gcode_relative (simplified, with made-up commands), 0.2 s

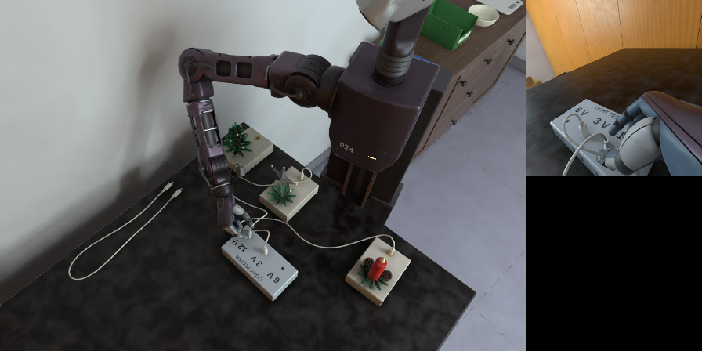R 314 -195 1080, -9 75 -65, 99 12 0, 11, tips 12 22 105, 13 56 105, 6 36 62, -8 35 54, -18 33 50. Base. Camera 735 93 2071, -50 -28 -82, -50 87 0

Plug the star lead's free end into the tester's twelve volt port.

G91 G1 X0.1 Y0.5 Z1.0 A0.0 B0.0 C0.0 S9.5
M100 (index) 0.1 -1.0 0.0
M100 (ring) 0.0 -0.3 1.1
